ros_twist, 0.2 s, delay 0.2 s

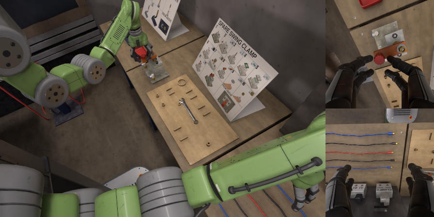R 561 -320 270, 0 0 -100, 0 100 0, 126, tips 18 -74 147, 18 74 147, -18 74 147, -18 -74 147. L 483 454 152, 0 0 -100, 93 -36 0, 31, tips 19 24 147, 18 -23 147, -18 -21 146, -18 20 146. Base. Camera 300 -316 817, 15 53 -83, 88 -46 -14

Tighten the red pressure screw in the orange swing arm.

right_twist: {linear: {x: 0.000, y: 0.000, z: 0.000}, angular: {x: 0.00, y: 0.00, z: 0.00}}
right_gripper: {position: 0.126}
right_thumb: {thumb_x: 0.000, thumb_y: 0.000, thumb_z: 0.000}
right_index: {index_x: 0.000, index_y: 0.000, index_z: 0.000}
right_middle: {middle_x: 0.000, middle_y: 0.000, middle_z: 0.000}
right_ring: {ring_x: 0.000, ring_y: 0.000, ring_z: 0.000}
left_twist: {linear: {x: 0.038, y: 0.017, z: -0.001}, angular: {x: 0.02, y: -0.02, z: 2.22}}
left_gripper: {position: 0.032}
left_thumb: {thumb_x: 0.000, thumb_y: 0.000, thumb_z: 0.000}
left_index: {index_x: 0.000, index_y: 0.000, index_z: 0.000}
left_middle: {middle_x: 0.000, middle_y: -0.005, middle_z: 0.000}
left_ring: {ring_x: 0.000, ring_y: 0.000, ring_z: 0.000}
cmd_vel: {linear: {x: 0.000, y: 0.000}, angular: {z: 0.00}}
